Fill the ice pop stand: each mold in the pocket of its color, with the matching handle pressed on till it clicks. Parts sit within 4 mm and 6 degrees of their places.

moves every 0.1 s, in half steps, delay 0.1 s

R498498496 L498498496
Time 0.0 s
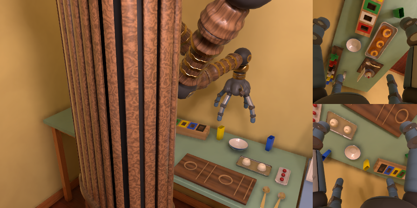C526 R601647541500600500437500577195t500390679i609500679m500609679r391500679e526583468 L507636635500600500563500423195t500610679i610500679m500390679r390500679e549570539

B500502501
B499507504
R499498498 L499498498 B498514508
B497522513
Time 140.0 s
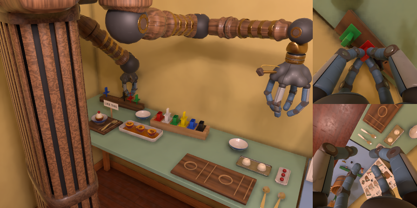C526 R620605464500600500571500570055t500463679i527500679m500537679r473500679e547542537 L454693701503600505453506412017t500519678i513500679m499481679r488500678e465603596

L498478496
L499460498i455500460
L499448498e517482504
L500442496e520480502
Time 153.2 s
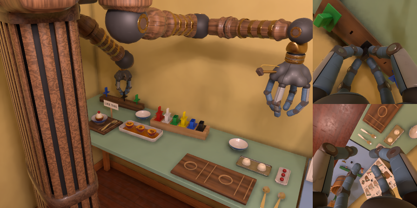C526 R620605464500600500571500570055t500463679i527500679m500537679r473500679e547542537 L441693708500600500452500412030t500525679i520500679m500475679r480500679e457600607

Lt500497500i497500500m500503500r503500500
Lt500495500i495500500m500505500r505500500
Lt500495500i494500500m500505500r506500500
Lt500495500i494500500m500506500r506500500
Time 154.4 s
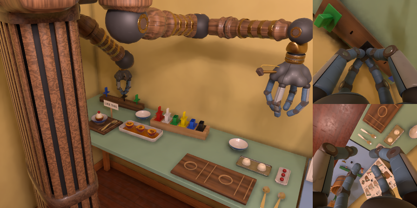C526 R620605464500600500571500570055t500463679i527500679m500537679r473500679e547542537 L441691708500600500452500412016t500517678i512500679m500481679r488500678e457600607

L499450498t500468477e518484501
L500444496e522482502
L507432486
L515424472
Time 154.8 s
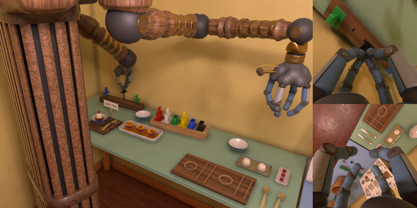C526 R620605464500600500571500570055t500463679i527500679m500537679r473500679e547542537 L442678707500600500452500412016t500517678i512500679m500481679r488500678e463598605

L532424452500498500500
L545432431e550500443
L553442419e550504434
L559452417e544508430
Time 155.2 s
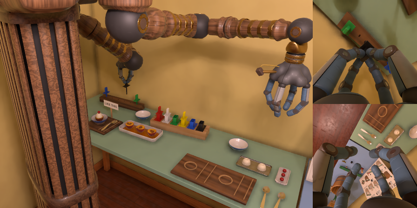C526 R620605464500600500571500570055t500463679i527500679m500537679r473500679e547542537 L451663694501600501453502412016t500517678i512500679m500481679r488500678e473599592

L562462416496498502500e539508427
L565468417e535504427
L567474416e532502426
L570478417e530502425
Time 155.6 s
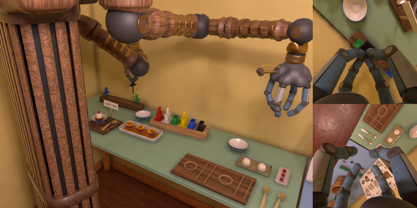C526 R621605464500600500571500570055t500463679i527500679m500537679r473500679e547542537 L466656676500600501453501412016t500517678i512500679m500481679r488500678e481601573

L572482418498498501500e530496427
L575484419e545472425
L578486422e546466427
L581488423e530478431
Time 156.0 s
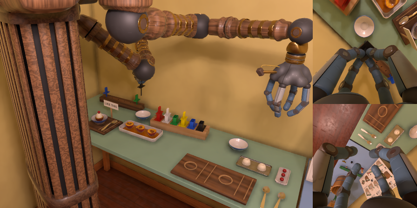C526 R621605464500600500571500570055t500463679i527500679m500537679r473500679e547542537 L483652659500600501454501411016t500517678i512500679m500481679r488500678e489598555

L580490426498498501500e520486433
L581492430e516484439
L583494433e514482444
L585496434e513482449
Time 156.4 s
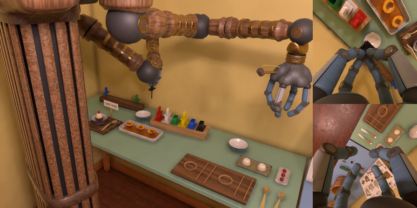C526 R621605463500600500571500570055t500463679i527500679m500537679r473500679e547542537 L501650643500600501455501411016t500517678i512500679m500481679r488500678e493595539

L588498435497498499500e513480453
L587500438e511480459
L588502442e511478463
L589504444e513476469
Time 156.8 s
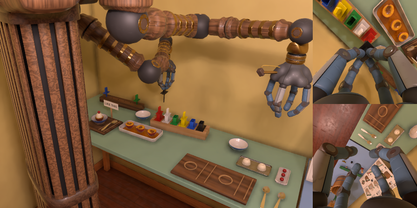C526 R621605463500600500571500570055t500463679i527500679m500537679r473500679e547542537 L522651629500600500456500410016t500517678i512500679m500481679r488500678e495591528

L590506445e512478476
L591508449499498498500e513478484
L592512451e514476492
L594516455e514476498
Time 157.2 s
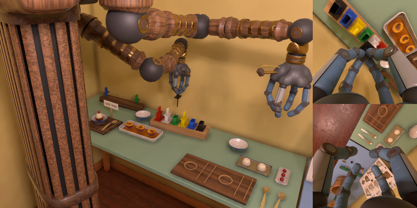C526 R621605463500600500571500570055t500463679i527500679m500537679r473500679e547542537 L543653617499600500457499410016t500517678i512500679m500481679r488500678e497586523

L595518457e516476506
L592522460501498497500e514482518
L586526467e508492529
L575532471
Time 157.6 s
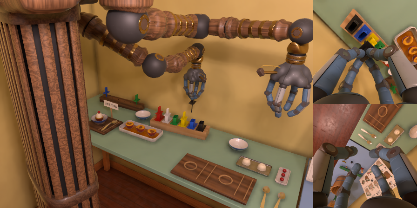C526 R621605463500600500571500570055t500463679i527500679m500537679r473500679e547542537 L565658608499600500458500409016t500517678i512500679m500481679r488500678e500582526

L556538479
L541538485
L522532491
L507524497
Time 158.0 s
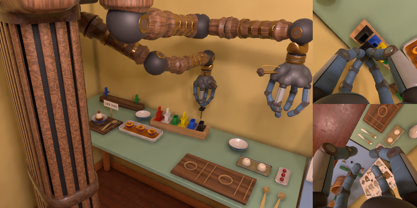C526 R621605463500600500571500570055t500463679i527500679m500537679r473500679e547542537 L575667604499600500458500409016t500517678i512500679m500481679r488500678e501582531

L498512501
Lt500469477m501546461
hold
hold
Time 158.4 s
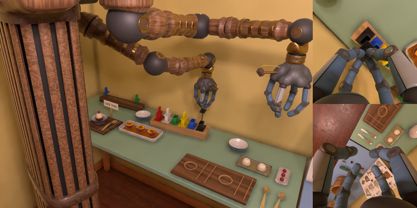C526 R621605463500600500571500570055t500463679i527500679m500537679r473500679e547542537 L576669604500600500458500409016t500517678i512500679m500481678r488500678e500583531

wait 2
L494500502
L493500503
L493498503
hold
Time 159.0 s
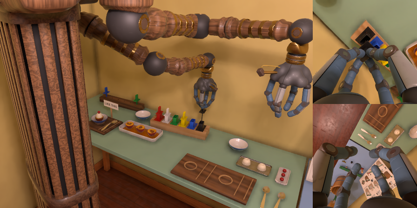C526 R621605463500600500571500570055t500463679i527500679m500537679r473500679e547542537 L575669604500600500458500409016t500517678i512500679m500481678r488500678e500583532

hold
L497518499500502500500
L497542499500504500500
L496564500
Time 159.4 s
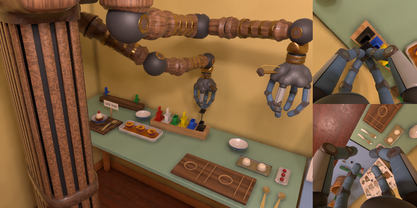C526 R621605463500600500571500570055t500463679i527500679m500537679r473500679e547542537 L575672604500600500457500410016t500517678i512500679m500481678r488500678e500584533

L496572500e495514539
L496558500
L496538500
L496530500
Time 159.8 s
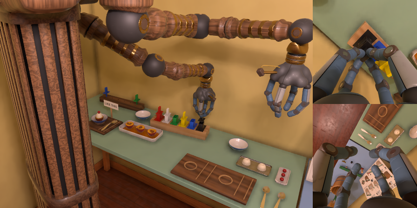C526 R621605464500600500571500570055t500463679i527500679m500537679r473500679e547542537 L575686604500600500456500410016t500517678i512500679m500481678r488500678e498588539

L496532500
L496536500t500468477m500546462
L494542500
L492522501
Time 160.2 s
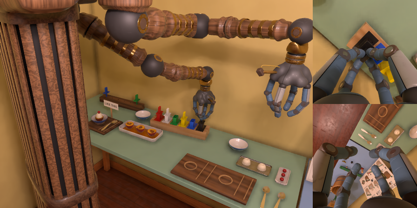C526 R620604463500600500571499570055t500463679i527500679m500537679r473500679e547542537 L576689604501600501456501410016t500517678i512500678m500482678r488500678e498588542

L492500501
L496498500
L496498500
hold
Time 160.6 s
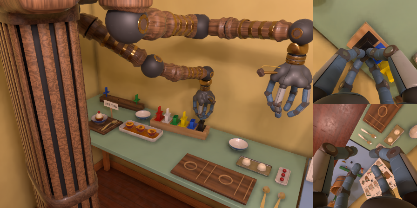C526 R621605464500600500571500570055t500463679i527500679m500537679r473500679e547542537 L576688605500600500456500410016t500518678i512500678m500482678r488500678e497589540

hold
Lt500488491i475500481m500525483r525500481
Lt500511500i509500501m500492500r491500501
Lt500513498
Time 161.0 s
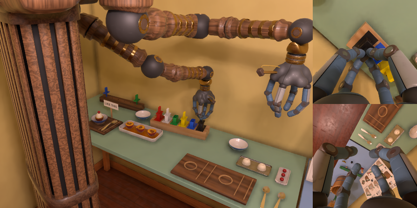C526 R621605463500600500571500570055t500463679i527500679m500537679r473500679e547542537 L575688605500600500456500410018t500519678i513500678m500482678r487501678e497589540

Lt500514500i509498501m500491500r491498501
Lt500503501i507499500m500494501r493499500
Lt500495502i502500500m500499501r498500500
Li499501500m500502501r501501500
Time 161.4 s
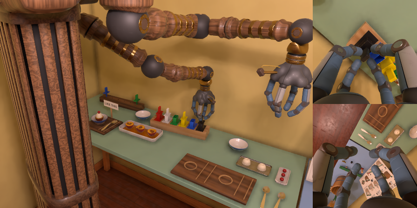C526 R621605463500600500571500570055t500463679i527500679m500537679r473500679e547542537 L575688605500600500456500410038t500531677i522499678m500473678r478499678e497589540

Lt500495501r502500501
Li498500500
hold
Lr501500500
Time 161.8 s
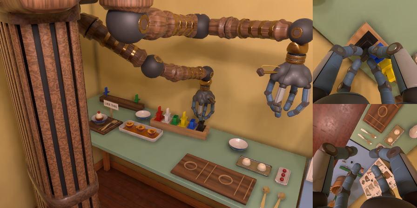C526 R621605463500600500571500570055t500463679i527500679m500537679r473500679e547542537 L575688605500600500456500410030t500524679i520500679m500475679r480500679e497589540

hold
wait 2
L496476500
L492456501e511484489
L467454509e503494475
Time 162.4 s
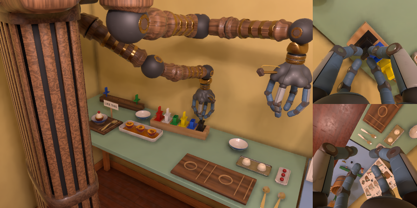C526 R621605464500600500571500570055t500463679i527500679m500537679r473500679e547542537 L575684605501600500456500410030t500524679i520500679m500475679r480500679e498587537

L436462518502500499500e490512465
L413472530e479524465
L402480536502500499500e477530475
L398488540503500501500e474532485
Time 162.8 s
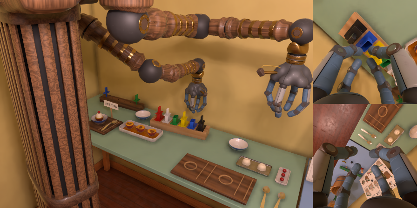C526 R621605463500600500571500570055t500463679i527500679m500537679r473500679e547542537 L558677610502600502456502410030t500524679i520500679m500475679r480500679e493593526

L397490545503500501500e475530493
L399492548503502501500e477528503
L402494551504502498500e479528511
L403496553e479526517
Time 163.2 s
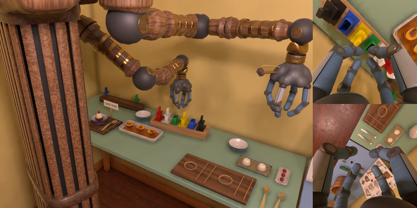C526 R621605463500600500571500570055t500463679i527500679m500537679r473500679e547542537 L537675621503600504455505411030t500524679i520500679m500475679r480500679e487600524

L406496556503500501500e482524525
L410496559502500499500e485522532
L411498563504500498500e487520536
L413500566
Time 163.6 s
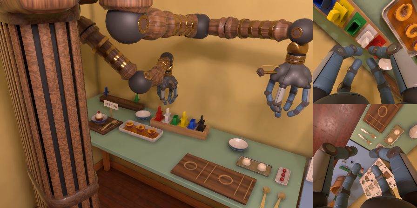C526 R621605463500600500571500570055t500463679i527500679m500537679r473500679e547542537 L517674634505600506455508411030t500524679i520500679m500475679r480500679e483605529

L415500566502500499500
L418500569504500498500
L420502574504500498500e491510558
L424504577504500498500e494506565
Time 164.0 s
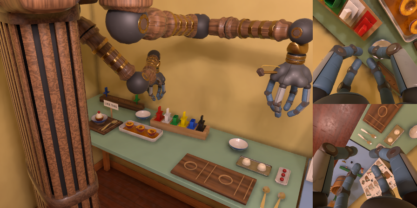C526 R621605463500600500571500570055t500463679i527500679m500537679r473500679e547542537 L499675650505600508455510411030t500524679i520500679m500475679r480500679e480609541

L426504578504500498500e492504568
L430504581504500498500e489502572
L432506582506500498500e488500576
L435510583e487498579
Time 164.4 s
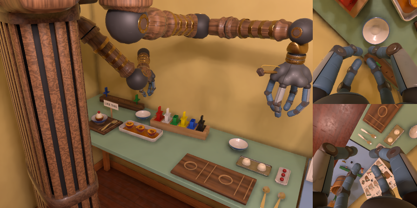C526 R621605464500600500571500570055t500463679i527500679m500537679r473500679e547542537 L483676668507599510455512412030t500524679i520500679m500475679r480500679e478610557

L439510584504502498500e484494582
L445512581506502498500e483490579
L451514575e482488572
L462516561504500498500e485490563
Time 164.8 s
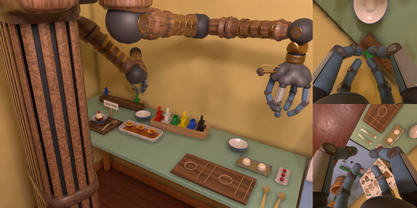C526 R620605464500600500571500570055t500463679i527500679m500537679r473500679e547542537 L471679687508599512454514412030t500524679i520500679m500475679r480500679e474608574

L472518548504500498500e486492549
L483516531504500498500
L491516515
L495510504
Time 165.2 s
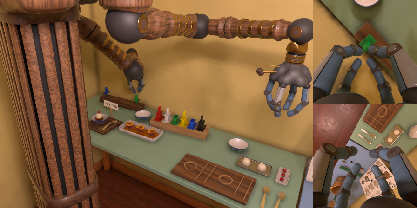C526 R620605464500600500571500570055t500463679i527500679m500537679r473500679e547542537 L467684695509599513454515413030t500524679i520500679m500475679r480500679e471607582

hold
hold
L501498497
hold
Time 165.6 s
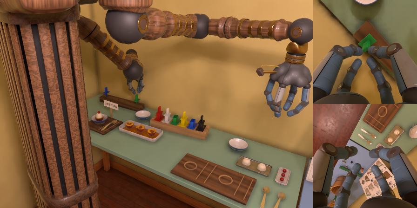C526 R620605464500600500571500570055t500463679i527500679m500537679r473500679e547542537 L467684695509599513454516413030t500524679i520500679m500475679r480500679e471607582

hold
L501498497
L502498495
hold
hold
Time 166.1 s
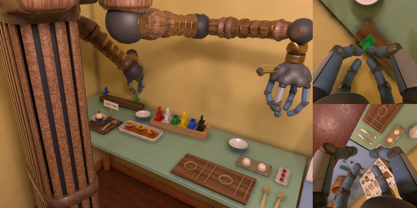C526 R620605464500600500571500570055t500463679i527500679m500537679r473500679e547542537 L467684694509599513454516413030t500524679i520500679m500475679r480500679e471607581

hold
L499520498
L498542496500502500500
L497540497
L497524499
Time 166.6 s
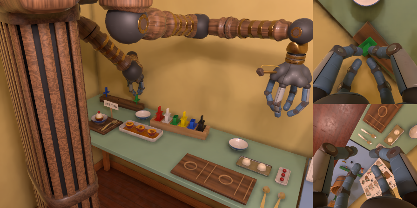C526 R620605464500600500571500570055t500463679i527500679m500537679r473500679e547542537 L467690694509599513453515413030t500524679i520500679m500475679r480500679e469609581

L499510498
hold
L498498496
hold
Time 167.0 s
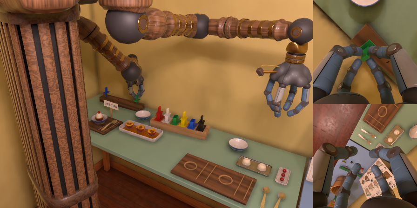C526 R620605464500600500571500570055t500463679i527500679m500537679r473500679e547542537 L467693694509599513453516413030t500524679i520500679m500475679r480500679e468609581

hold
hold
Lt500495500i496500500m500504500r505500500
hold
Lt500495500i495500500m500505500r505500500
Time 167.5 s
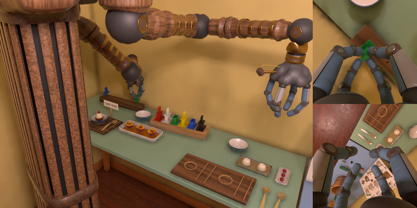C526 R620605464500600500571500570055t500463679i527500679m500537679r473500679e547542537 L467693694509599513453516413024t500521679i518500679m500478679r483500679e468609581

Lt500495500i495500500m500505500r506500500
Lt500500499i495500500m500500499r506500500
Li495500500m500500499r501500499
Lt500491495i490500494m500512494r511500493
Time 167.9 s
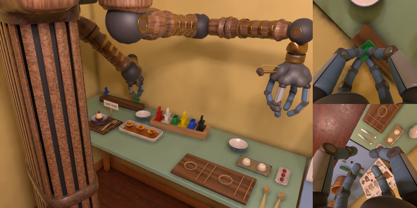C526 R620605464500600500571500570055t500463679i527500679m500537679r473500679e547542537 L467692694509599513453516413023t500520679i514500680m500478679r486500680e468609581

Lt500478488i472500480m500531482r530500479
Lt500473485i465500473m500537476r538500472
Lt500475485i466500474m500536476r536501473
L499486498m500536475
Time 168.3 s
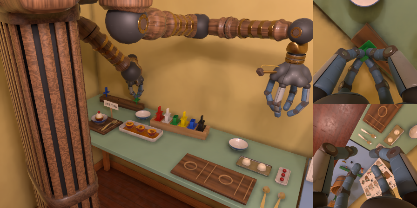C526 R620605464500600500571500570055t500463679i527500679m500537679r473500679e547542537 L467693694508599513453515413017t500517678i512499678m500480679r487499679e468609581

L500468500
L500454500i467501474e516486502
L499448498t500473482i463501470m500541471r539501469e518484501
L502438495t500470479i459501465m500544466r543501464e519484499
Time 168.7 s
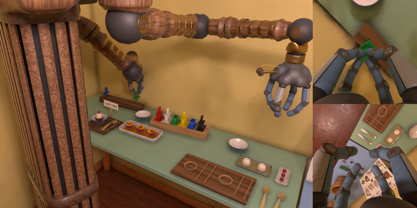C526 R620605464500600500571500570055t500463679i527500679m500537679r473500679e547542537 L467684694509599513453516413017t500517678i512499678m500480679r487499679e471607581

L507426491t500467476i456501460m500548461r546501459e523482497
L518420480e527482487
L530418464e532482474
L545424451e536482461
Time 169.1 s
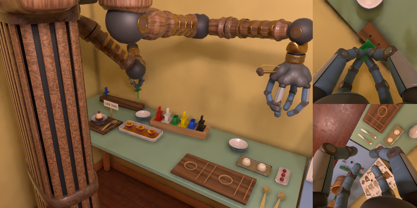C526 R620605464500600500571500570055t500463679i527500679m500537679r473500679e547542537 L471667690509599514453516413017t500517678i512499678m501480678r488499679e477604576

L555434440500498500500
L561448434
L566458429498498501500
L567468427e527488439
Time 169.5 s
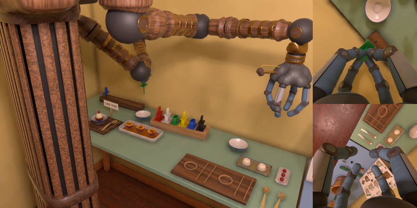C526 R621605463500600500571500570055t500463679i527500679m500537679r473500679e547542537 L485655676509599514454517413017t500517678i512499678m501480678r488499679e483603563

L568474424498498501500e526488437
L569480426t500467475i457500461m499547461e520492438
L569486426e514492440
L570492423498498501500t500468477i459500465m499545464r543501463e512492439
